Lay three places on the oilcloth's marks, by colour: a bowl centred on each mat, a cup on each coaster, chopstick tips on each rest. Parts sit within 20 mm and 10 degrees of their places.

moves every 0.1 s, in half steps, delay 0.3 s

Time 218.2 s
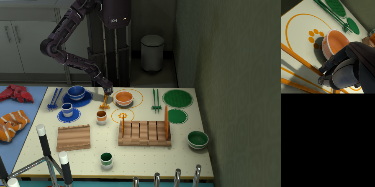C537 R455781620497600494599502484002t513530605i521545606m506546606r492535551l482533546e389693600

R502512501
R502504501
hold
hold
hold
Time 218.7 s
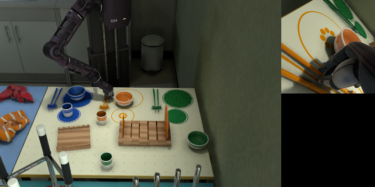C537 R455789622499600494599500490002t513530605i521545606m506546606r492535551l482533546e391697603

hold
R503500499
hold
R503500499
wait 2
Rt501506498i499497499m499497499
R502498501t500502500i500499500m500499500
R502496501t500499500i500501500m500501500
R500494500t500497500i500503500m500503500
R503482499t500495500i500505500m500505500
R507466499502504501500t500495499i500510499m500506499r500500502l500500501e501480483
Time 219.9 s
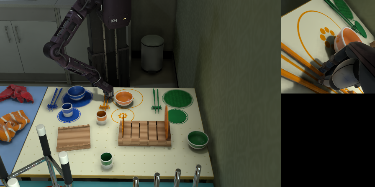C537 R455789621499600494599500489003t513530605i521546607m506546606r492535551l482533546e391698603

R519446491502514505500t500498499i500509499m500503499r500499503l500499502
R537430481503524512500t500501499i500505498
R559428469507536518500i500501500r500499502l500500501
R579438459512546523500i500499500r500500502l501500501
R592458449515552526500t500501500l501500501e604496448
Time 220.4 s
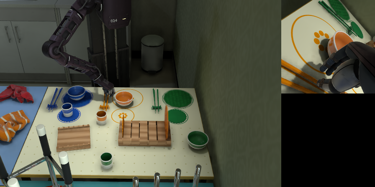C537 R457782621498600495599501485014t513525605i520551606m506552606r492534553l482533547e391694599

R597480449517552525500l500500501e615500457
R588502454517548521500l500500501e603504473
R572516462515542515500
R548522475511530509500
R527520488508518506500
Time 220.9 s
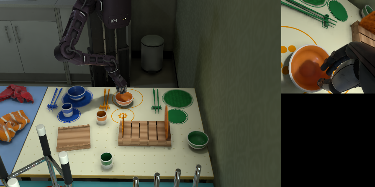C537 R476769610479597510583523449013t513526605i520552605m506552605r492534555l482532549e412691587

R512512497503510503500
R504504500
hold
hold
hold
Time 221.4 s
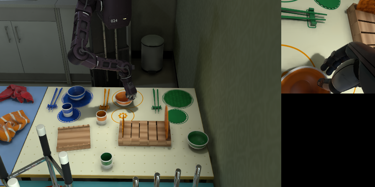C537 R488773604475593526565536433013t513527605i520552605m506552605r492534555l482532550e426694586

hold
R502516501t500495500i500504500m500505500
R502532501501502498500
R502540501
R501538503500502500500
R501528503
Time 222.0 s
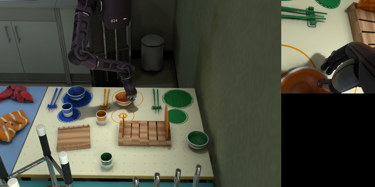C537 R488775604475593525565536433017t513524605i520554605m506555605r492534555l482532550e426694587

R502518501500502500500
R502510501
hold
hold
hold
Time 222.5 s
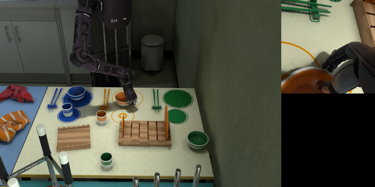C537 R488783604476593526564536432022t513522605i520556605m506557605r492534555l482532550e427699590

R501498503500498500500t500506500i500494500m500494500
hold
R502500501500496500500i499494500m500494500
R502500501t500505500i499494500m500494500
Rt500504500i500494500m500494500
Rt500505500i500494500m500494500
Rt500505500i500495500m500494500
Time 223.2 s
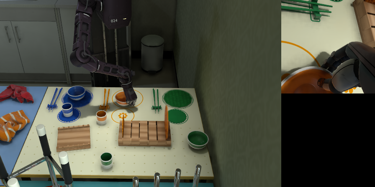C537 R488783604475593526565536433011t513527605i520550606m506551606r492534555l482532550e428699590

Rt500501499i500497499m499498499
Rt502518493i497491496m499492495r500500499l500501499
Rt505534481i495485492m498485490r500500497l501500498
Rt507542470i494480488m498481486l501500498
R501496503l501500498
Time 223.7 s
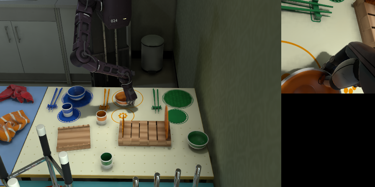C537 R488783604475593526565536433001t513530605i520543606m506545606r492534555l482532550e428699590

R501484503t507541471i492479488m498480487r500500498l501500498e500486489
R502468501m498480487r500500498l500500498
R500460500r500500498l500500498
R500460500
R502468501t508541471i493478487r500500498l500501498
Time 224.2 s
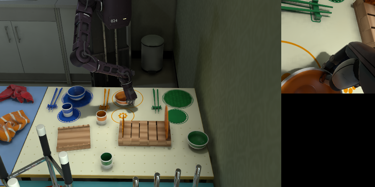C537 R488782604476593526565536433000t512533604i520542605m505544605r492534552l483533547e428698589

R502478501
R502488501
Rr500501498l500501499
hold
hold
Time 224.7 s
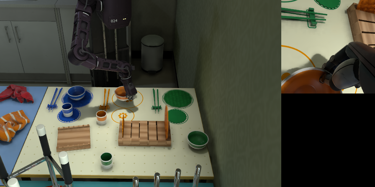C537 R488774604476593526565535433000t512533604i520542606m505543605r492534549l482534544e426694586

hold
hold
R500500504r499501499l500501500
hold
hold
hold
